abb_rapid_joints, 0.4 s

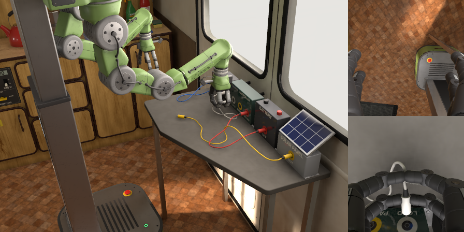R joints -7 5 46 56 124 143 49, 536 -143 32, -5 0 -100, 14 99 0, 0, tips 18 -7 131, 18 4 131, -18 11 129, -18 -12 130. L joints 24 -31 83 60 57 -144 123, 415 346 74, 0 0 -100, 0 -100 0, 126, tips 18 74 147, 18 -74 147, -18 -74 147, -18 74 147. Torso joints 644. Base. Camera -199 -1297 802, 35 78 -51, 90 -44 -6
T_ROB_R: MoveAbsJ [-6.5,5.0,46.3,56.3,124.3,143.0,48.8], vmax, fine, tool0;
T_ROB_R: g_MoveTo 0.0;
T_ROB_R: Set_thumb [18.1,-6.9,131.0];
T_ROB_R: Set_index [18.4,4.4,131.3];
T_ROB_R: Set_middle [-18.4,11.2,129.1];
T_ROB_R: Set_ring [-18.4,-12.2,130.0];
T_ROB_L: MoveAbsJ [23.9,-31.2,82.7,59.7,57.3,-144.4,123.4], vmax, fine, tool0;
T_ROB_L: g_MoveTo 126.1;
T_ROB_L: Set_thumb [18.4,74.0,146.6];
T_ROB_L: Set_index [18.4,-74.1,146.5];
T_ROB_L: Set_middle [-18.4,-74.1,146.5];
T_ROB_L: Set_ring [-18.4,74.1,146.5];
Set_torso [644.1];
Set_base [0.0,0.0,0.0];

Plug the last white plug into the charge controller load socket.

T_ROB_R: MoveAbsJ [-6.4,7.5,44.7,55.8,124.2,142.8,48.1], vmax, fine, tool0;
T_ROB_R: Set_thumb [18.1,3.2,124.8];
T_ROB_R: Set_index [18.4,-11.6,121.2];
T_ROB_R: Set_middle [-18.4,-1.0,122.9];
T_ROB_R: Set_ring [-18.4,1.0,122.7];
T_ROB_L: MoveAbsJ [23.9,-31.5,84.3,58.9,58.3,-145.7,124.4], vmax, fine, tool0;
Set_torso [636.8];
Set_base [0.2,0.0,0.0];
